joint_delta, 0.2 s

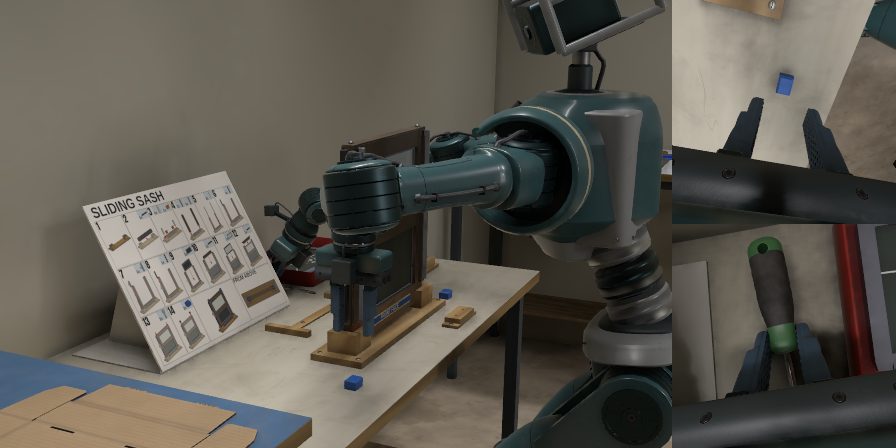R joints 79 16 -103 52 67 -45 44, 696 -134 17, 54 5 -84, 11 -99 1, 25. L joints 95 74 -107 139 82 -81 -24, 296 260 102, 0 1 -100, -100 0 0, 40. Torso joints 300. Base. Camera -308 1478 558, 45 -87 -21, -89 -46 0

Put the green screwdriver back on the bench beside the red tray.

R499500500499500501500519 B500500500
